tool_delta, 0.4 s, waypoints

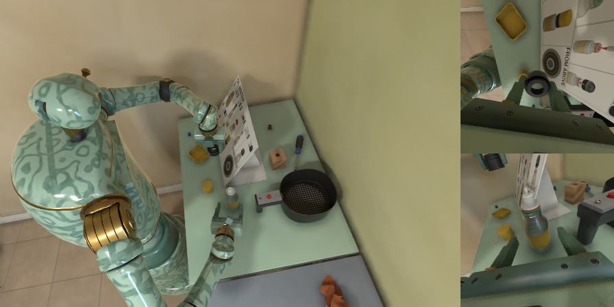R -78 993 441, 11 31 94, 99 -1 -11, 80. L -134 869 634, 1 100 0, 100 -1 -8, 45. Base. Camera 1071, -6 82 57, 100 8 0

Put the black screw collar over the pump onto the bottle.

R500500500 L376564513500500447494
